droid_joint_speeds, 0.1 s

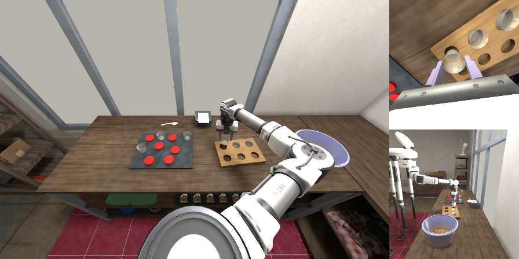R joints 63 90 -98 91 -94 86 -140, 759 -193 870, -2 -10 -99, -21 -97 10, 50. Torso joints 663. Base. Head -1 45. Camera 251 -1 1456, 70 -1 -71, -1 -100 0

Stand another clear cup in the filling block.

[0.00, -0.07, -0.08, 0.03, -0.08, -0.08, 0.04, 0.60, -0.001, 0.000, 0.000, 0.00, 0.00, 0.00]
